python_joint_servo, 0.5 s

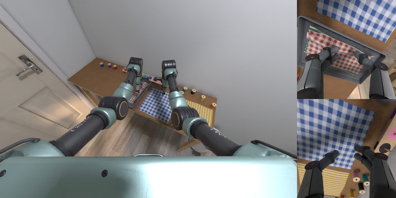R joints 41 -14 61 -11 -102 14, 611 -120 83, 0 0 -100, 99 -13 1, 38, tips 0 -28 145, 12 27 147, -12 27 147. L joints 51 -17 42 -11 -94 4, 637 74 82, 0 0 -100, -99 14 0, 38, tips 0 28 145, 12 -27 147, -12 -27 147. Torso joints 726. Base. Head 0 56. Camera 125 0 696, 56 0 -83, 0 -100 0
right.servo_j([0.710, -0.240, 1.068, -0.189, -1.782, 0.251])
right.gripper.move(0.038)
right.move_thumb(0.000, -0.028, 0.145)
right.move_index(0.012, 0.027, 0.147)
right.move_middle(-0.012, 0.027, 0.147)
left.servo_j([0.883, -0.291, 0.742, -0.187, -1.644, 0.071])
left.gripper.move(0.038)
left.move_thumb(0.000, 0.028, 0.145)
left.move_index(0.012, -0.027, 0.147)
left.move_middle(-0.012, -0.027, 0.147)
torso.move(0.726)
base.move(0.000, 0.000, 0.000)
head.move(-0.001, 0.979)

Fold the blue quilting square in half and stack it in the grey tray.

right.servo_j([0.716, -0.238, 1.056, -0.185, -1.777, 0.252])
right.move_index(0.012, 0.027, 0.146)
left.servo_j([0.891, -0.290, 0.724, -0.184, -1.635, 0.074])
left.move_index(0.012, -0.026, 0.147)
base.move(-0.037, 0.098, -0.256)
